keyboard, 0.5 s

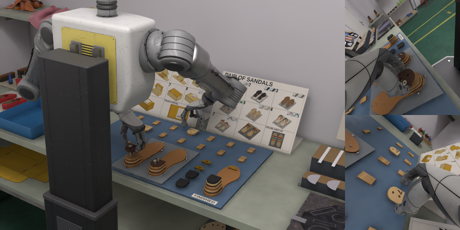R 119 940 1986, 0 100 0, -85 0 53, 64, tips 12 11 134, 26 91 136, 7 92 135, -11 44 71. L -140 897 1686, 0 100 0, -85 0 53, 42, tips 14 -21 134, 26 -79 135, 6 -79 135, -11 -46 60. Base. Camera 989, 1 41 91, 100 -3 0

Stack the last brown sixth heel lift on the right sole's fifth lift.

L> d3 f8 s1 k1 x15 thumb -1 0 0
